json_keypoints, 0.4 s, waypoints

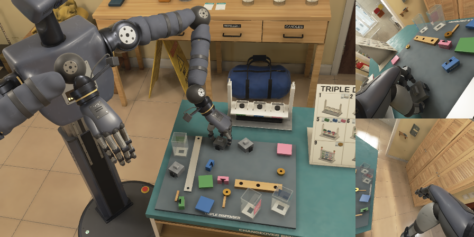R 484 -59 445, 0 0 -100, 100 0 0, 96, tips 15 -12 123, 21 106 124, 4 106 125, -13 107 122, -28 104 102. L 391 376 35, 0 -1 -100, -94 -33 0, 35, tips 15 -12 124, 15 -81 125, 6 -43 74, -10 -40 66, -22 -39 60. Base. Camera 1115 -275 1123, -60 39 -70, 63 77 -12
{"right": {"points": [483.8, -58.7, 565.2, 425.7, -58.7, 445.3, 541.7, -58.7, 445.2], "thumb": [14.9, -12.0, 123.1], "index": [21.1, 105.6, 124.2], "middle": [3.9, 106.3, 125.3], "ring": [-12.5, 106.7, 121.6], "little": [-28.2, 104.4, 102.2]}, "left": {"points": [391.2, 376.5, 155.0, 365.3, 366.5, 35.0, 417.1, 384.7, 34.9], "thumb": [15.0, -12.1, 123.9], "index": [15.3, -80.8, 125.0], "middle": [6.0, -43.3, 74.4], "ring": [-10.1, -40.0, 66.2], "little": [-21.6, -39.1, 59.6]}, "base": [0.0, 0.0, 0.000]}

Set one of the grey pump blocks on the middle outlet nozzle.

{"right": {"points": [483.9, -58.6, 565.1, 425.8, -58.6, 445.2, 541.8, -58.6, 445.1]}, "left": {"points": [391.4, 376.5, 155.2, 371.5, 368.5, 35.2, 411.4, 382.5, 35.1], "thumb": [15.1, -20.4, 123.9], "index": [15.3, -71.7, 125.0], "middle": [6.0, -43.3, 74.5], "ring": [-10.1, -39.9, 66.2], "little": [-20.9, -39.1, 58.9]}}
